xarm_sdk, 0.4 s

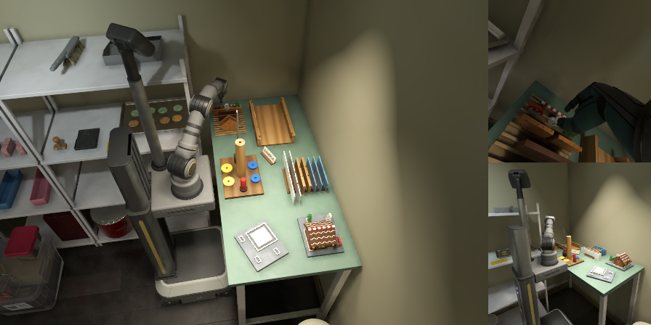R 290 546 972, 1 3 -100, 20 98 3, 7, tips 13 26 105, 13 53 105, 6 37 62. Base. Camera 176 -985 2243, 10 64 -77, 99 -17 -1
arm.set_servo_cartesian([290.5, 546.0, 972.1, 178.5, 0.0, 168.2])
arm.set_gripper_position(72)
arm.move_thumb(12.9, 25.5, 104.6)
arm.move_index(12.8, 53.3, 105.4)
arm.move_middle(5.5, 36.6, 62.3)
base.move(0.0, 0.0, 0.0)

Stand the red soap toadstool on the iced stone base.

arm.set_servo_cartesian([259.4, 567.5, 931.9, 180.2, 0.2, 178.6])
arm.set_gripper_position(70)
arm.move_thumb(13.0, 25.3, 104.6)
arm.move_index(13.3, 53.5, 105.4)
arm.move_middle(5.8, 36.5, 62.4)
base.move(0.1, 0.0, 0.0)
